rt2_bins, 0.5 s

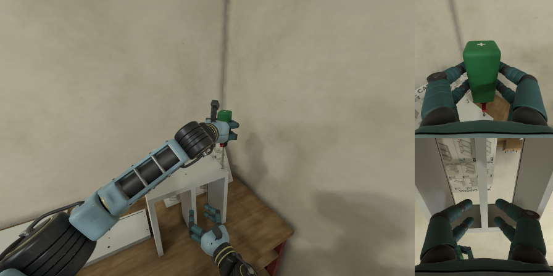R 528 -53 185, 94 35 2, -35 94 3, 38, tips 18 -27 131, 19 27 131, -19 27 131, -19 -27 131. L 644 -163 458, 81 -57 -17, -58 -82 -2, 34, tips 20 22 129, 19 -28 131, -19 -27 130, -19 23 130. Base. Head -10 24. Camera 141 -15 644, 90 -15 -40, -17 -99 0

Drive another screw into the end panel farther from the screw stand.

0 128 128 128 128 128 128 168 128 128 128 128 128 128 128 128 128 128 128 128 129 128 126 128 128 128 211 128 128 128 128 128 128 128 128 128 128 128 128 128 128 128 128 128
